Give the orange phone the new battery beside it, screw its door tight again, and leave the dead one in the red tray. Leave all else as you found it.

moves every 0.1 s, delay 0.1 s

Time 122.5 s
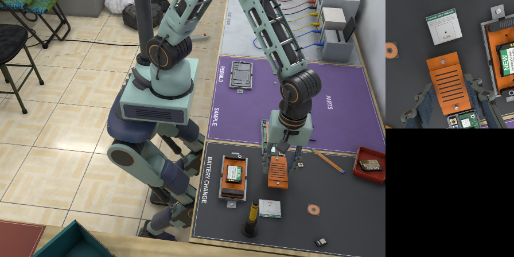C546 R554692408500600500401501512051e507573468

R452490501
R451498501
R457509501
R466518500
R481520500
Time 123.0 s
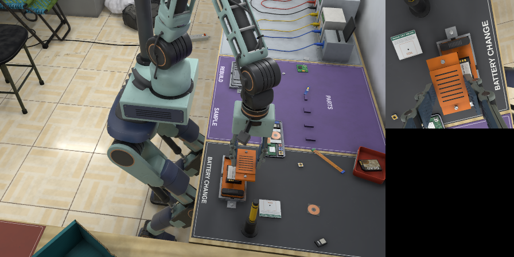C546 R531689408501600500401501512051e496569472

R493517500
R499509500
R500503500
hold
hold
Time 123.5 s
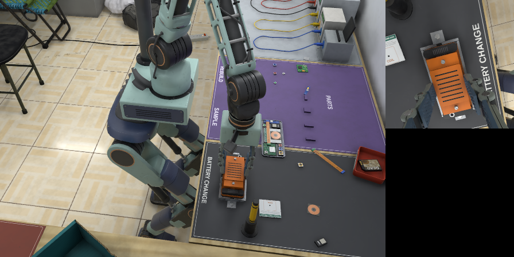C546 R526696408500600500401500512051e497570469

R500502500
R500505500
R500506500
R500506500
R500505500
R500505500
